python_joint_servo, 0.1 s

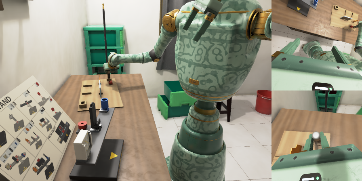R joints -13 36 30 94 23 -102 -68, 226 -715 862, -17 -74 -65, -98 20 3, 23. L joints 107 42 -63 131 -107 106 29, 336 84 1230, 21 -38 -90, -55 -81 21, 110. Torso joints 366. Base. Camera 935 511 1302, -57 -72 -39, -78 63 0
right.servo_j([-0.235, 0.624, 0.526, 1.633, 0.395, -1.784, -1.185])
right.gripper.move(0.023)
left.servo_j([1.871, 0.737, -1.100, 2.288, -1.876, 1.851, 0.503])
left.gripper.move(0.110)
torso.move(0.366)
base.move(0.000, 0.000, 0.000)

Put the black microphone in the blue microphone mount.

right.servo_j([-0.234, 0.621, 0.572, 1.698, 0.435, -1.860, -1.207])
right.gripper.move(0.000)
left.servo_j([1.871, 0.738, -1.100, 2.289, -1.875, 1.851, 0.503])
